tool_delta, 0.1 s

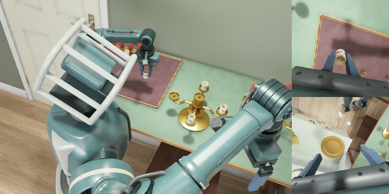R 247 567 356, 0 100 0, -20 0 98, 110. L 41 918 1067, 1 100 0, -94 0 33, 28. Base. Camera 1040, 3 71 70, 100 -4 0

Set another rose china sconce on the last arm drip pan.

R500500500 L526452480501500500496
